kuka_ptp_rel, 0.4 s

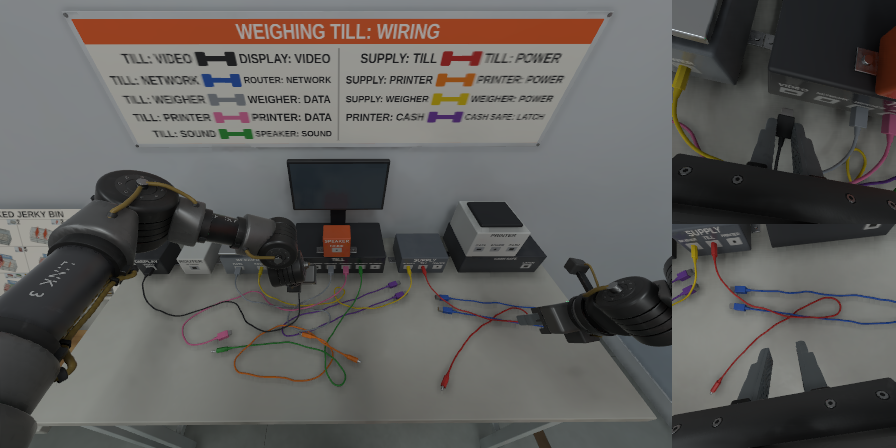R joints 98 81 -113 132 -57 -25 -56, 413 -427 148, 41 7 -91, 17 -99 0, 30. L joints 86 11 -121 93 -53 -34 -10, 593 107 45, 50 0 -87, 0 -100 0, 19. Torso joints 779. Base. Head 0 42. Camera 134 0 681, 74 0 -67, 0 -100 0

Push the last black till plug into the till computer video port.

L: PTP_REL {A1 -0.10, A2 -0.27, A3 0.18, A4 -3.52, A5 1.48, A6 2.02, A7 -3.02}
L: GRIP(0.0)
